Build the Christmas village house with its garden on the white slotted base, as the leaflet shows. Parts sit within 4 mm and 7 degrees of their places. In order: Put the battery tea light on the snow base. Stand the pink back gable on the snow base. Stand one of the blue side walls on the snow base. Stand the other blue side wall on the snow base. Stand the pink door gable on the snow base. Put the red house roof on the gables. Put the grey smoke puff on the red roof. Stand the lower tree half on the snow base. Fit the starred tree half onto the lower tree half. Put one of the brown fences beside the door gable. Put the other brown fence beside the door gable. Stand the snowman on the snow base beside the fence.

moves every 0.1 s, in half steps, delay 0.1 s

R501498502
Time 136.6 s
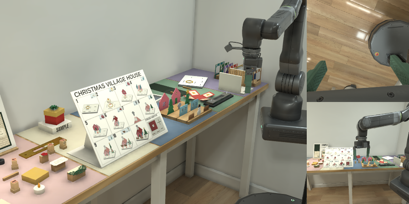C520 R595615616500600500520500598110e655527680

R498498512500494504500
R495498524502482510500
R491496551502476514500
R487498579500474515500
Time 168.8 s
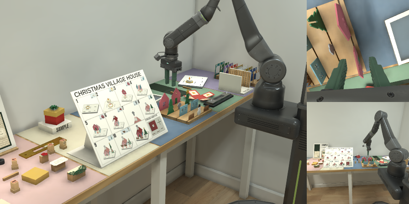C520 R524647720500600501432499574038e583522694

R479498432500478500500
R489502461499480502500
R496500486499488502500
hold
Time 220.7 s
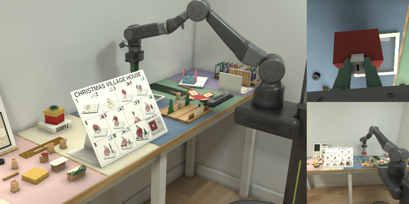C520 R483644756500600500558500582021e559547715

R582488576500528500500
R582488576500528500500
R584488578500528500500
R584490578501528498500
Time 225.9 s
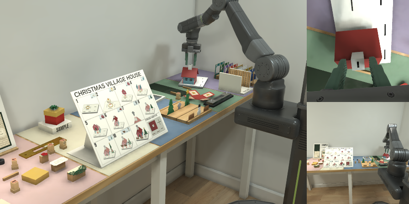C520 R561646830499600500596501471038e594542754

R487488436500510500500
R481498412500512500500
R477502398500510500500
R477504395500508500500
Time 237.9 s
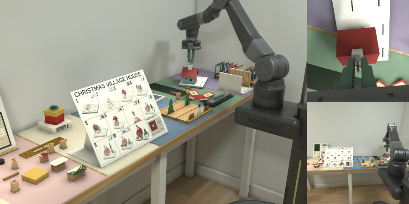C520 R561644830500600501596500472016e594542754

hold
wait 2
R501478498
R501460496
R498456487500504500500
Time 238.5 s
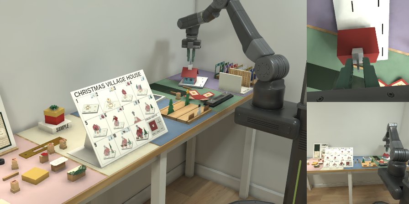C520 R561640830500600501596500472016e594540753

R492464472500508500500
R485482444500510500500
R478500418500510500506
R473508403500508500500
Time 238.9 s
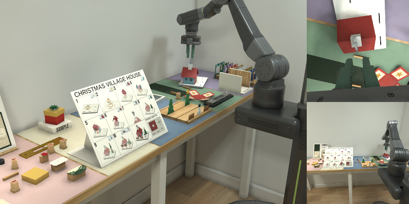C520 R558636819500600501594500465016e595534745

R471510396500508500511
R470512394500508500500
R470512394499506502504
R471510396497506500500
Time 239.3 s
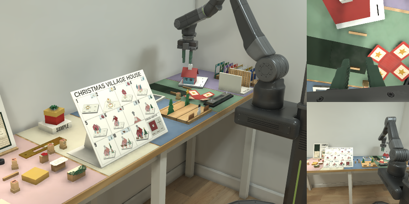C520 R551639796500600501592500460031e593527732

R472508394498506499504
R471510393500506500500
R470510394499506502500
R471508396499506502500
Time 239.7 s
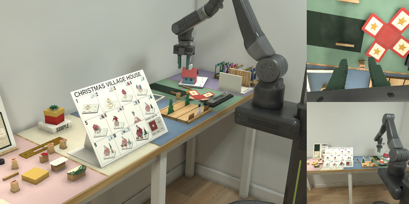C520 R544641773500600500590500456035e592522720

R471508396500506500500
R471510396500506500500
R471510396499504502503
R473508397499504502500
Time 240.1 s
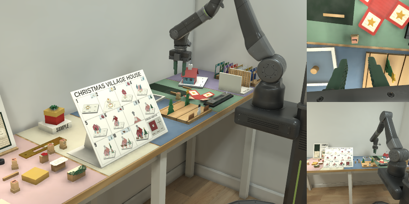C520 R538643753500600501588500452035e590520712

R473508397499506502500
R471512396498506499500
R471512396498506499500
R471512396499508502500
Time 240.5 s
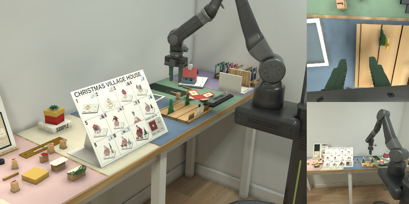C520 R531646730501600501586500449038e588519701

R473512397499508502500
R474514398499508502500
R475516407499510502500
R484520433499510502500
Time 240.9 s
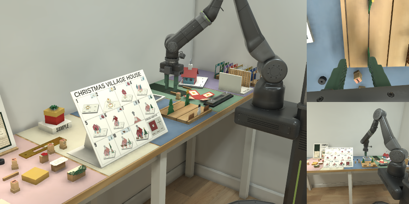C520 R524649705500600500582500442038e583521687

R491520461499508502500
R496512483
R501502496500502500500
hold
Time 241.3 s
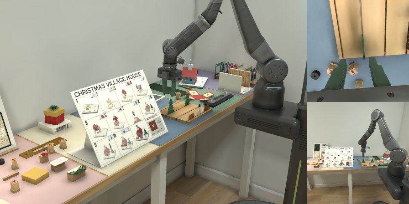C520 R523652699500600500579500439038e581523685

hold
R502498501
hold
R503498503
R503498505
hold
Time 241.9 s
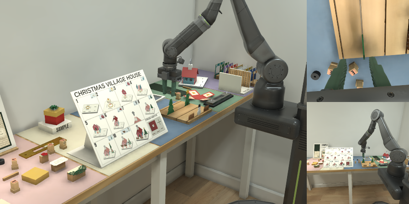C520 R523652700500600500579500439038e581523685

hold
hold
R514514493
R520530489499500502488
R518544489
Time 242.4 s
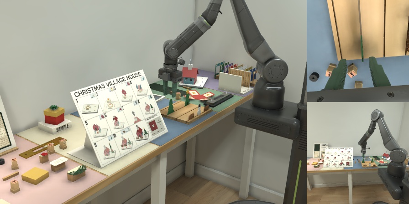C520 R525656698500600500579500439038e580523684

R511550494500500500480
R505542497
R503528500
R502516501
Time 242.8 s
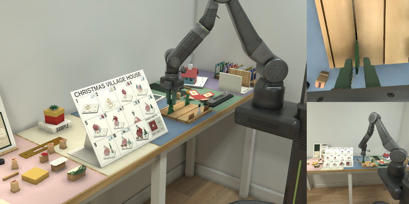C520 R526664697500600500579500439018e575527684

R502508501
R502504501
R503500500500500500497
hold
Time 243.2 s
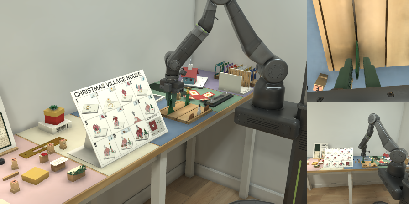C520 R526666698500600500579500439018e572529684

hold
R503498500499500502482
hold
hold
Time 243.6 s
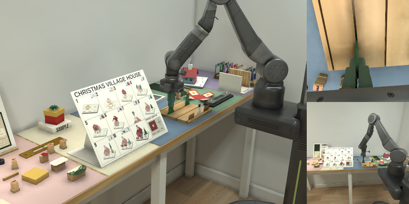C520 R526666697499600500579500439002e573529684

hold
hold
R503480503
R503460503
R505452512500498500500
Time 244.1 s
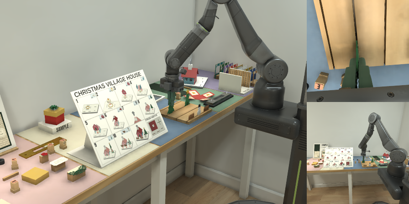C520 R526663698500600500579500439002e574528684

R509452526502494501500
R517454554503492503500
R523454578503490503500
R526458592502492501500
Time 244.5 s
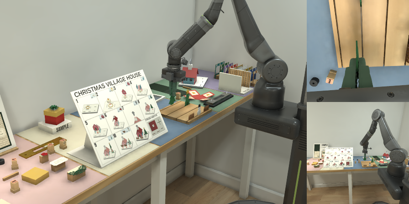C520 R529652709498600501583502444002e584521689

R528464599502494501500
R529468601502494501500
R528470599502494501500
R528472599502494501500
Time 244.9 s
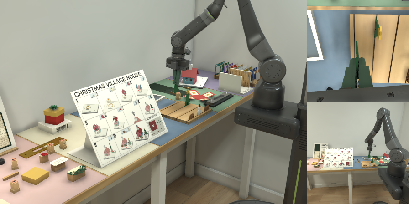C520 R534646728497600501585503448002e589518697

R530474600502494501500
R529474601502496501500
R527474600504496501500
R528476599504496501500
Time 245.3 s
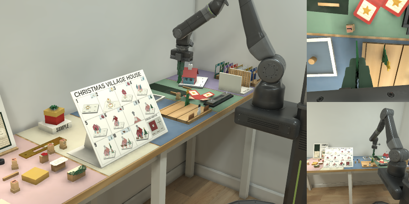C520 R540640750496600501587504451002e594517707

R530476600502496501500
R530476600502496501500
R529478601502496501500
R527478600502494501500
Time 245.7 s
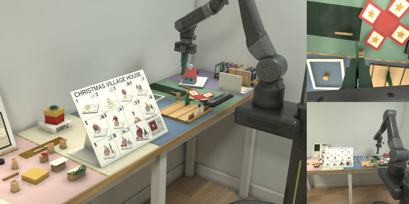C520 R546635773494600502589506454002e597518716

R528476599
R530476597502496501500
R528476599502494501500
R528476599
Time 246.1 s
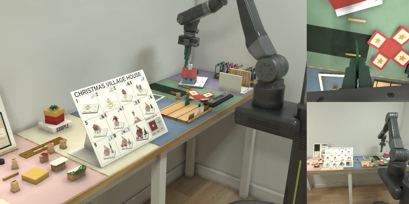C520 R553629798493600502590507458002e599522729

R527474600502496501500
R528474599503494503500
R528478599
R528484599502496501500
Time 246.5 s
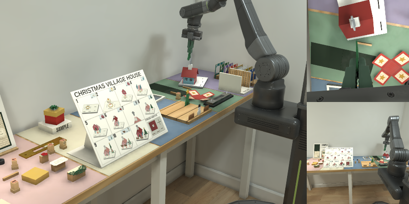C520 R559624820492600503592509461002e600529742

R527492597502494501500
R523506589502494501500
R521524576502494501500
R517550565503494503500
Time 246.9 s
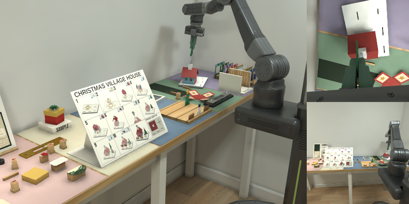C520 R564626841491600502593509465002e600540756

R517570557503496503500
R513584549502496501500
R511592539502494501500
R508596528502494501500
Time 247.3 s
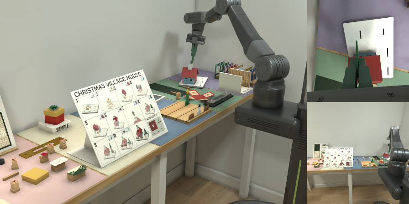C520 R567644852489599503595511469002e599553767

R506592521503496503500
R504574511
R502550501502498501500
R501524496
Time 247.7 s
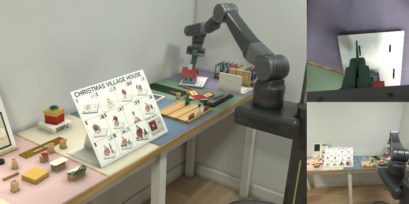C520 R568661856488599503595512472002e597563772

hold
R500498497
hold
R500500497
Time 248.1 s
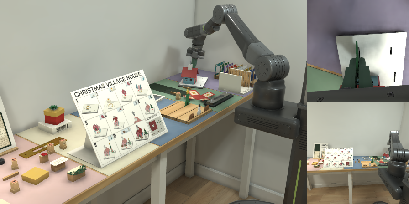C520 R568662856488599503595512472002e597563773

R500506494
R501514493
R500512494
R501504496
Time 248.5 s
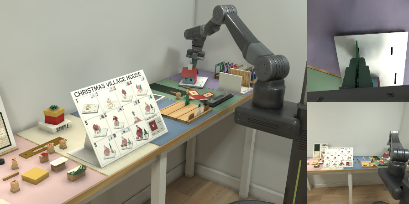C520 R568664855488599503595512472003e597564773

R504504495498500499500
R507504495497500497500
R503506497495500490500
R496506499496500483500
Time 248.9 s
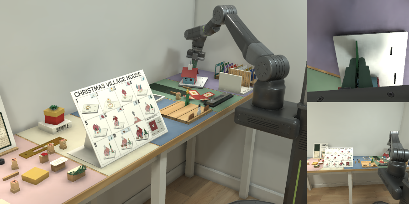C520 R568665855489599502595512472003e597564773

R492510501496500483500
R492508501498500487500
hold
hold
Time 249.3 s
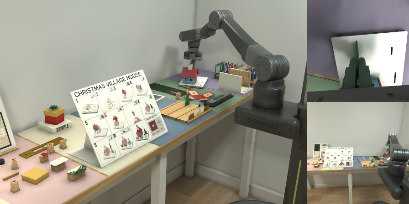C520 R567666855501600499596499472002e593571774

R498500499
hold
R498500499500500500513
hold
hold
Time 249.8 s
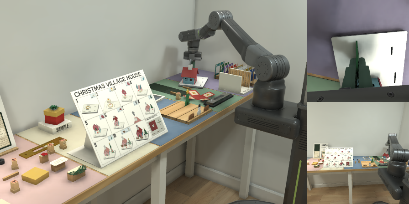C520 R567666855501600499596499472009e592571774

hold
hold
hold
hold
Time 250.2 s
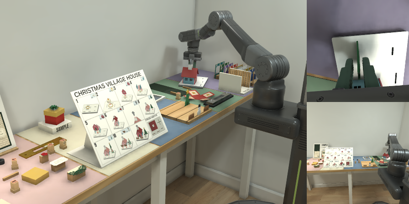C520 R567667855500600499596499472015e592571774

R500498497
R500498494
hold
R498496496
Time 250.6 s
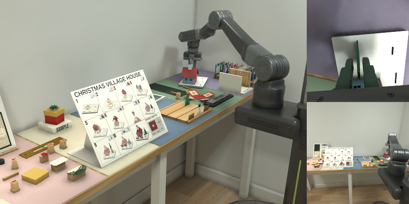C520 R566667855500600499596499472015e592571774

hold
hold
hold
hold
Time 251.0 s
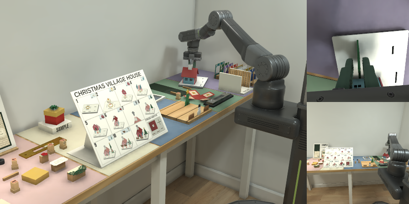C520 R566667855500600499596499472015e592571774

hold
R501478498
R500454497
R501428493
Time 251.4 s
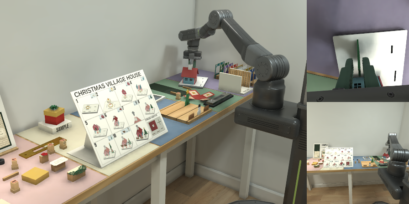C520 R566662855500600499596500472015e593568773

R500414487500504500500
R496410470500506500500
R491416450500508500504
R489426427500508500500
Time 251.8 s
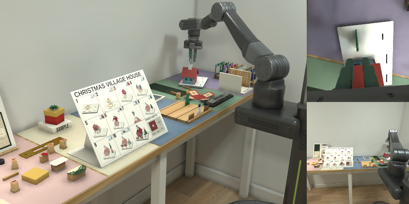C520 R566646851500600499595500469015e594560769

R487438412500508500509
R484458402500508500500
R484478396500508500506
R484494393500508500500
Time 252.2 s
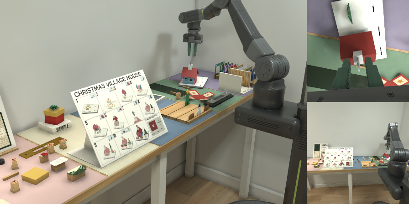C520 R562634828500600500592500462029e596538751

R484502391500508500504
R482506389498506499500
R484508391498506499503
R482510392499506502500
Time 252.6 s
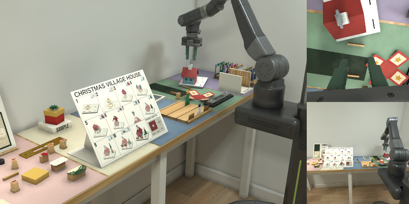C520 R558636805500600500590500457036e597527736

R482510392499506502500
R484510391500506500500
R484510391500506500500
R484512391500506500500
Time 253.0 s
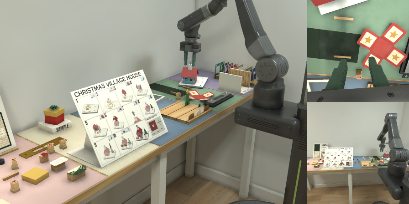C520 R554638781500600500588500453036e597521723

R484512393500506500500
R484512393499506502500
R484512393499508502500
R485514392500508500500
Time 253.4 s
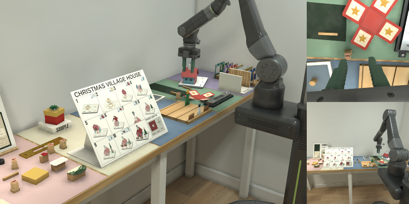C520 R550641757500600500586500448036e597517711

R485516392498508499500
R484518396497508500500
R485520405499510502500
R492522430500510500500
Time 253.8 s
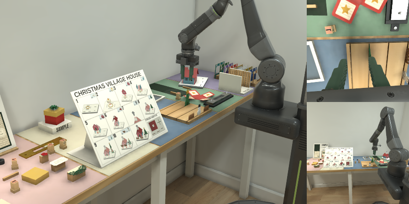C520 R547645737500600500582500443036e596516704

R497520458500508500500
R499512483499506502500
R501504496
hold
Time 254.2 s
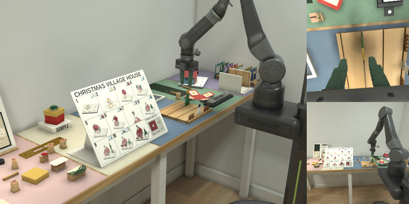C520 R546649729500600500579500439036e593516699

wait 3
R502500501
hold
R502500501
hold
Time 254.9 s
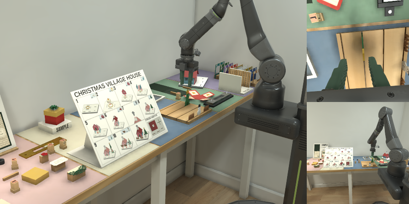C520 R546649729500600500579500439036e593516699

hold
R514516493
R522532487500498500486
R518536489
R510532495500500500479
